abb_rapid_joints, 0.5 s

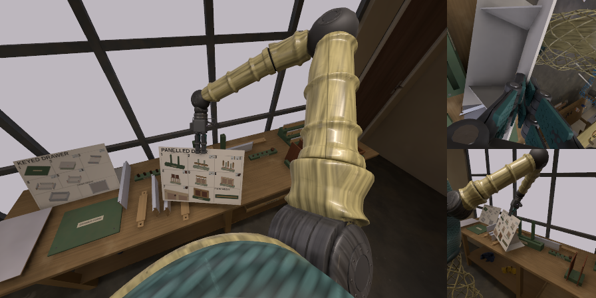R joints 140 48 23 111 -35 -67 -25, 593 -295 1171, -36 33 -87, -65 58 49, 3. Torso joints 817. Base. Head -39 43. Camera 116 -53 1671, 57 -45 -69, -62 -78 0
MoveAbsJ [139.6,48.0,23.4,111.4,-34.5,-66.9,-25.3], vmax, fine, tool0;
g_MoveTo 2.8;
Set_torso [817.1];
Set_base [0.0,0.0,0.0];
Set_head [-38.7,43.2];

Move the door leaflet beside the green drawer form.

MoveAbsJ [135.7,39.0,28.3,112.3,-26.3,-54.0,-10.8], vmax, fine, tool0;
g_MoveTo 0.0;
